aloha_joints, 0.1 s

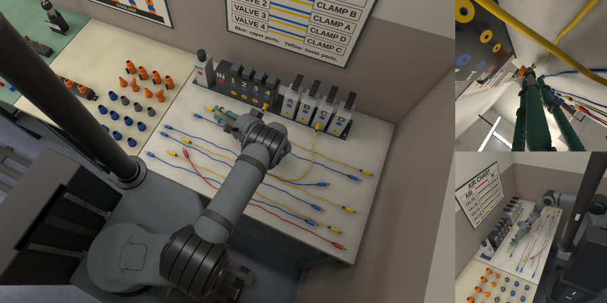R joints -21 -64 90 70 -61 -73 132, -18 554 43, -85 34 -39, 37 -14 -92, 27. Torso joints 876. Base. Camera 304 59 979, -22 35 -91, 90 43 -5
[-0.373, -1.126, 1.576, 1.222, -1.071, -1.281, 2.297, 0.21, 0.876, 0.000, 0.000, 0.000]

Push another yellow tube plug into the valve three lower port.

[-0.426, -1.128, 1.595, 1.193, -1.026, -1.258, 2.300, 0.21, 0.876, 0.000, 0.000, 0.000]
